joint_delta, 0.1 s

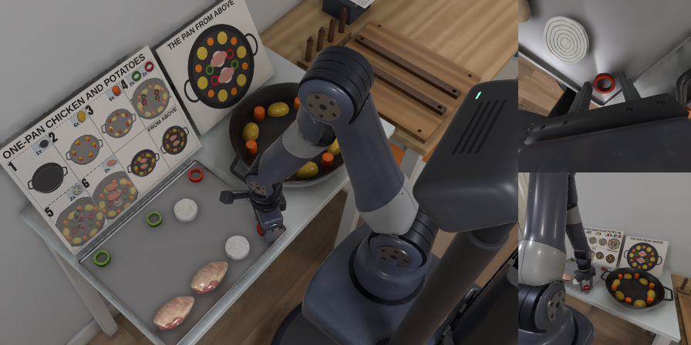R joints -15 35 121 0 24 -46, 345 74 878, 0 0 -100, 87 -50 0, 51. Torso joints 548. Base. Camera -67 578 2072, 36 -43 -83, -75 -66 1

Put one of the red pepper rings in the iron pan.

R504499499510504487497 B500500500
